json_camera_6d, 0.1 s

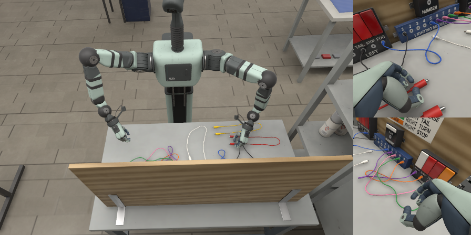R -265 111 1290, 43 43 79, 28 77 -57, 10, tips 14 24 91, 14 55 92, 5 37 62, -8 34 55. L 352 158 1400, -50 52 69, -3 -81 59, 6, tips 15 -26 90, 15 -52 91, 5 -37 62, -8 -34 55. Base. Camera 1247, -3 -59 -81
{"right": {"position": [-0.265, 0.111, 1.290], "rotation": [0.859, -0.465, -0.214, 0.277, 0.774, -0.570], "gripper": 0.010, "thumb": [0.014, 0.024, 0.091], "index": [0.014, 0.055, 0.092], "middle": [0.005, 0.037, 0.062], "ring": [-0.008, 0.034, 0.055]}, "left": {"position": [0.352, 0.158, 1.400], "rotation": [-0.867, -0.276, -0.415, -0.027, -0.805, 0.592], "gripper": 0.006, "thumb": [0.015, -0.026, 0.090], "index": [0.015, -0.052, 0.091], "middle": [0.005, -0.037, 0.062], "ring": [-0.008, -0.034, 0.055]}, "base": [0.000, 0.000, 0.000]}

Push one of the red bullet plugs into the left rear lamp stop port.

{"right": {"position": [-0.265, 0.111, 1.290], "rotation": [0.858, -0.466, -0.215, 0.277, 0.774, -0.569], "gripper": 0.010, "thumb": [0.014, 0.024, 0.091], "index": [0.014, 0.055, 0.092], "middle": [0.005, 0.037, 0.062], "ring": [-0.008, 0.034, 0.055]}, "left": {"position": [0.346, 0.162, 1.401], "rotation": [-0.869, -0.265, -0.417, -0.041, -0.801, 0.597], "gripper": 0.006, "thumb": [0.015, -0.026, 0.091], "index": [0.015, -0.052, 0.091], "middle": [0.005, -0.037, 0.062], "ring": [-0.008, -0.034, 0.056]}, "base": [0.000, 0.000, 0.000]}
